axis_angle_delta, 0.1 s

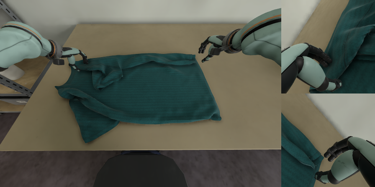R 606 -274 81, 17 0 -99, 99 0 17, 35, tips 12 15 105, 17 63 105, 3 64 105. L 602 287 25, 0 0 -100, -94 34 1, 40, tips 12 -13 105, 18 -66 106, 4 -66 105. Base. Head 0 40. Camera 257 0 360, 49 0 -87, 0 -100 0

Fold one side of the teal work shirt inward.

right position: 0.0 0.0 0.0; gripper: 3.6; thumb: 0.0 0.0 0.0; middle: 0.0 0.0 0.0
left position: 0.0 0.0 -0.2; gripper: 4.1; thumb: 0.0 0.0 0.0; index: 0.0 0.0 0.0; middle: -0.1 -0.1 0.0
base: 0.0 0.0 0.0
